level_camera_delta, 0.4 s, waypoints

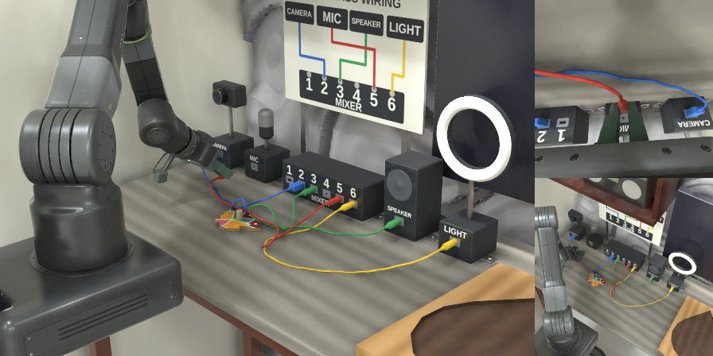R -120 635 1675, 56 67 49, -66 1 75, 10. Base. Camera 679, -1 36 93, 100 3 0

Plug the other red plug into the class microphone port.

R512499507500500500490 B500500500
